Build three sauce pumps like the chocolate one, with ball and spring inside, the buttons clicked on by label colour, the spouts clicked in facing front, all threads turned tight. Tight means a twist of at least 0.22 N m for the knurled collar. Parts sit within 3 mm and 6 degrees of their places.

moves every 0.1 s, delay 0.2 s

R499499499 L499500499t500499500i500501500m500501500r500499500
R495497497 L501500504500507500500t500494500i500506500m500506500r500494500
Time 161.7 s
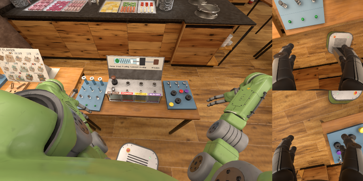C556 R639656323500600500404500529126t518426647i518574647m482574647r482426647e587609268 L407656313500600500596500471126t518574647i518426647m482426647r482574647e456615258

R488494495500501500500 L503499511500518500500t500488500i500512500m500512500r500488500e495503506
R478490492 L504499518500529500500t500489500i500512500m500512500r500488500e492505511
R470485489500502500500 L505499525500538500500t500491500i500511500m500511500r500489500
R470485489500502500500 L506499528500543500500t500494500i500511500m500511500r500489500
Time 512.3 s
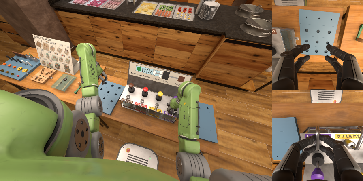C556 R562664316500600500405500531000t519493647i518507647m482513646r482487647e552622243 L433650372500600500405500532044t518530646i518470647m482470647r482530647e448608299

R501514498i500494497
R501517498
R501518499
R502519499
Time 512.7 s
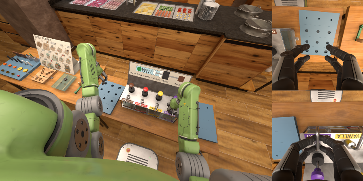C556 R562665318501600502405500531000t519494646i518505646m482513646r482486646e553623244 L433650373500600500405500532044t518530646i518470647m482470647r482530647e449608301

hold
hold
R502513499
R502508499
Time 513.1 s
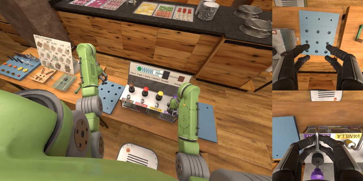C556 R562665318501600503405500531000t519493646i518505646m482512646r482486646e553624244 L433650373500600501405500532044t518530646i518470647m482470647r482530647e449609301

R502503499
R502499499
R501497499
R501496499
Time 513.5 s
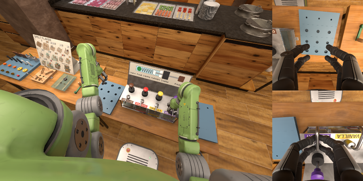C556 R562664316500600501405500531000t519494646i518505646m482513647r482487647e552622242 L433650372500600500405500532044t518530646i518470647m482470647r482530647e448608299

Rt500505498i500493496m500489495r500510496
Ri500491496m500487495r500510496
Rt500507497i500489494m500488495r500511495
Ri500488494m500487495r500512495
Rt500506497i500490495m500490496r500510496
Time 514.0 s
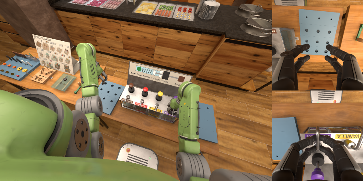C556 R562664316500600500405500531000t519495645i518505646m482511647r482490646e552622242 L433650372500600500405500532044t518530646i518470647m482470647r482530647e448608298

Rt500502499i500497499m500496499r500503499
Rt500499500i500501500m500501500r500499500
Rt500498500i500501500m500501500r500498500
Rt500498500i500502500m500502500r500498500
Rt500498500i500501499m500502500r500497500
R501497499t500494500i500506499m500505500r500494500
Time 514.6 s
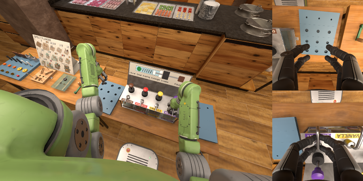C556 R562663316500600500405500531001t519492646i518509647m482513647r482488646e552622242 L433650372500600500405500532044t518530646i518470647m482470647r482530647e448608299

R501487499t500486500i500514499m500510500r500489500
R505477499t500483500i500521498m500515499r500485500
R520472498t500485500i500519499m500514499r500486500
R536472498i500510500m500509500r500491500
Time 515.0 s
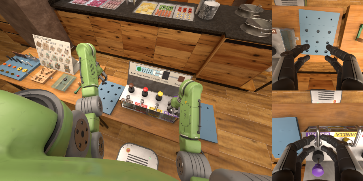C556 R563658317500600500405500531026t519479646i518521646m482521647r482479647e552618243 L433650372500600500405500532044t518530646i518470647m482470647r482530647e448608299

R551482500i500503501m500504500r500496500
R562494501500501500500i500499501
R566500500
R567500500
